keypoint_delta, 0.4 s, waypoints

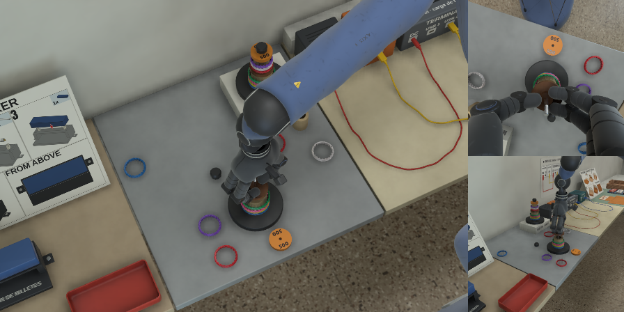R -2 1475 738, -1 100 2, -79 1 -61, 11, tips 0 -19 159, 15 13 160, -15 17 160. Base. Camera 1584, -3 88 48, 100 3 0

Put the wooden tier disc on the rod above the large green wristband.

R499503501494500492512500505t500507496i500497499m500491495 B500500500
